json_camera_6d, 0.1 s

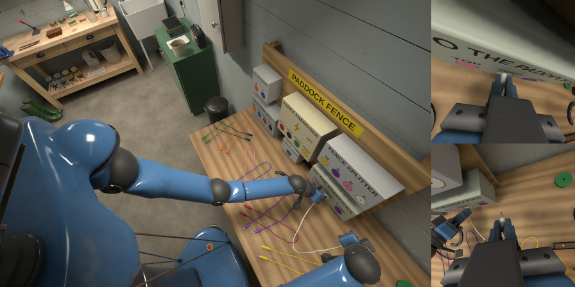R 482 344 688, 50 15 86, 44 81 -39, 11. L 488 243 899, 75 37 55, 34 50 -80, 11. Base. Camera 1024, -15 -54 -83
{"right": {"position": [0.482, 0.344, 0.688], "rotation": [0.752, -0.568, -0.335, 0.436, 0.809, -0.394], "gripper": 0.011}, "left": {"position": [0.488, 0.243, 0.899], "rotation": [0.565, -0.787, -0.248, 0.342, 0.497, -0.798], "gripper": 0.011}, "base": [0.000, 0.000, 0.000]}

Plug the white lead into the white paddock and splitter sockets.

{"right": {"position": [0.483, 0.344, 0.688], "rotation": [0.752, -0.568, -0.335, 0.436, 0.809, -0.394], "gripper": 0.000}, "left": {"position": [0.488, 0.243, 0.899], "rotation": [0.565, -0.787, -0.247, 0.343, 0.497, -0.797], "gripper": 0.030}, "base": [0.000, 0.000, 0.000]}
